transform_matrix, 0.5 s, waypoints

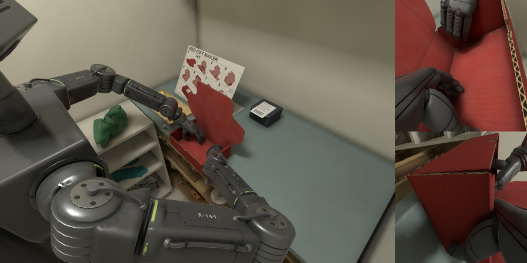R 524 -79 811, 66 -9 -75, 14 99 0, 14, tips 13 25 105, 18 52 106, 3 52 105, -10 52 102, -23 54 92. L 513 95 797, 0 -1 -100, -53 85 0, 60, tips 11 -5 105, 18 -76 105, 3 -78 107, -11 -77 102, -23 -77 91. Base. Camera 124 -425 1488, 45 55 -70, 74 -67 -6
right matrix: -0.738 0.137 0.660 0.524 0.100 0.991 -0.094 -0.079 -0.667 -0.003 -0.745 0.811; gripper: 0.014; thumb: 0.013 0.025 0.105; index: 0.018 0.052 0.106; middle: 0.003 0.052 0.105; ring: -0.010 0.052 0.102; little: -0.023 0.054 0.092
left matrix: -0.848 -0.529 -0.005 0.513 -0.529 0.848 -0.008 0.095 0.008 -0.004 -1.000 0.797; gripper: 0.060; thumb: 0.011 -0.005 0.105; index: 0.018 -0.076 0.105; middle: 0.003 -0.078 0.107; ring: -0.011 -0.077 0.102; little: -0.023 -0.077 0.091
base: 0.000 0.000 0.000

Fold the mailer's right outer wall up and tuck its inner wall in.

right matrix: -0.736 0.134 0.664 0.524 0.101 0.991 -0.088 -0.080 -0.670 0.002 -0.742 0.809; gripper: 0.000; thumb: 0.014 0.042 0.099; index: 0.018 0.040 0.103; middle: 0.003 0.047 0.103; ring: -0.011 0.046 0.102; little: -0.023 0.047 0.091
left matrix: -0.848 -0.530 -0.005 0.512 -0.530 0.848 -0.005 0.095 0.007 -0.001 -1.000 0.797; gripper: 0.062; thumb: 0.013 -0.002 0.104; middle: 0.003 -0.077 0.106; little: -0.023 -0.078 0.091
